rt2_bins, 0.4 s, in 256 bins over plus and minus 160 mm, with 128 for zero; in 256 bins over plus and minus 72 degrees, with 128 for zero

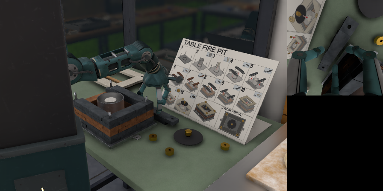R 179 -432 59, 1 0 -100, -39 92 0, 66, tips 0 -41 152, 36 21 152, -36 21 153. Base. Camera -788 -65 603, 85 -28 -44, -32 -95 -2

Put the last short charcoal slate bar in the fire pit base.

0 128 128 105 128 128 128 157 128 133 128 124 125 128 133 125 128 128 128 128
